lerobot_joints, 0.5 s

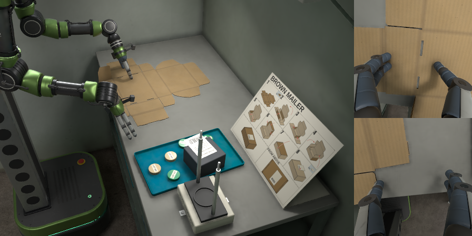R joints 23 -19 101 38 -82 56, 379 -273 824, 31 -12 -94, -3 -99 11, 126, tips 0 -72 147, 12 74 147, -12 75 146. L joints -3 -2 85 40 -71 79, 492 137 821, 25 3 -97, 2 -100 -3, 89, tips 0 53 146, 12 -53 147, -12 -53 147. Torso joints 751. Base. Camera 175 -1364 1814, 28 70 -66, 93 -37 0
{"right_j1.pos": 22.7, "right_j2.pos": -18.8, "right_j3.pos": 100.9, "right_j4.pos": 37.6, "right_j5.pos": -82.4, "right_j6.pos": 56.0, "right_grip.pos": 100, "right_thumb_x.pos": 0.0, "right_thumb_y.pos": -72.4, "right_thumb_z.pos": 146.8, "right_index_x.pos": 11.5, "right_index_y.pos": 73.7, "right_index_z.pos": 146.7, "right_middle_x.pos": -11.5, "right_middle_y.pos": 74.5, "right_middle_z.pos": 146.4, "left_j1.pos": -3.0, "left_j2.pos": -2.3, "left_j3.pos": 85.3, "left_j4.pos": 40.1, "left_j5.pos": -71.3, "left_j6.pos": 79.3, "left_grip.pos": 71, "left_thumb_x.pos": 0.0, "left_thumb_y.pos": 53.3, "left_thumb_z.pos": 146.1, "left_index_x.pos": 11.5, "left_index_y.pos": -52.7, "left_index_z.pos": 146.8, "left_middle_x.pos": -11.5, "left_middle_y.pos": -53.3, "left_middle_z.pos": 146.7, "t1.pos": 751.5, "forward.pos": 0.0, "left.pos": 0.0, "turn_left.pos": 0.0}

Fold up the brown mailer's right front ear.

{"right_j1.pos": 19.9, "right_j2.pos": -20.4, "right_j3.pos": 107.4, "right_j4.pos": 37.1, "right_j5.pos": -84.7, "right_j6.pos": 61.3, "right_grip.pos": 100, "right_thumb_x.pos": 0.0, "right_thumb_y.pos": -78.0, "right_thumb_z.pos": 143.6, "right_index_x.pos": 11.5, "right_index_y.pos": 73.6, "right_index_z.pos": 146.8, "right_middle_x.pos": -11.5, "right_middle_y.pos": 74.2, "right_middle_z.pos": 146.6, "left_j1.pos": -2.9, "left_j2.pos": -2.1, "left_j3.pos": 83.2, "left_j4.pos": 40.7, "left_j5.pos": -70.3, "left_j6.pos": 78.0, "left_grip.pos": 73, "left_thumb_x.pos": 0.0, "left_thumb_y.pos": 57.3, "left_thumb_z.pos": 145.1, "left_index_x.pos": 11.5, "left_index_y.pos": -53.4, "left_index_z.pos": 146.7, "left_middle_x.pos": -11.5, "left_middle_y.pos": -51.9, "left_middle_z.pos": 147.7, "t1.pos": 750.4, "forward.pos": 0.0, "left.pos": 0.2, "turn_left.pos": 0.0}
